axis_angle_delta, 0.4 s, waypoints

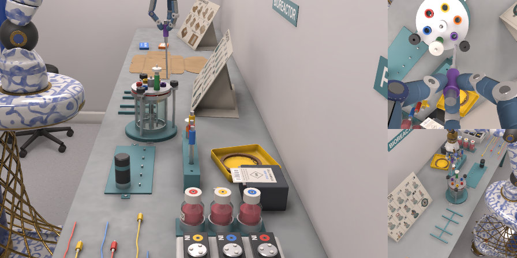R 494 131 383, 0 -1 -100, 94 34 0, 12, tips 0 -15 146, 12 7 146, -12 7 146. Base. Camera 705 -1297 668, -7 91 -41, 100 9 3

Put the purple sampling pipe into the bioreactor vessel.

position: -0.7 1.3 -1.0; rotation: 0.00 0.06 -1.00 2.9; gripper: 0.0; thumb: 0.0 1.4 -0.7; index: -1.7 -1.2 -1.1; middle: 1.8 -1.1 -1.2
base: 0.0 0.0 0.0
